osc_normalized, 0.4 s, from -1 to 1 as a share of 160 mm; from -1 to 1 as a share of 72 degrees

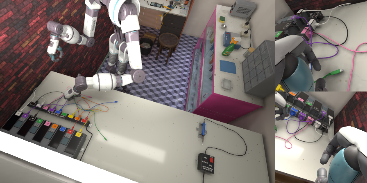R 548 -54 199, 0 -1 -100, 94 34 0, 2, tips 24 42 133, 27 75 135, 9 54 93. L 643 253 35, -4 -9 -100, -95 32 1, 10, tips 24 -37 133, 26 -80 135, 9 -54 93. Base. Camera 647 985 1102, -37 -34 -86, -73 68 5

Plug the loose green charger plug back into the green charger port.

[0.000, 0.000, 0.000, 0.000, 0.000, 0.000, 0.97, 0.000, 0.000, 0.000, 0.000, 0.000, 0.000, 0.000, 0.000, 0.000, 0.003, -0.078, -0.050, 0.000, 0.000, -0.007, 0.86, -0.001, -0.008, 0.000, 0.005, 0.011, -0.004, 0.000, 0.000, 0.000, 0.000, 0.000, 0.000]
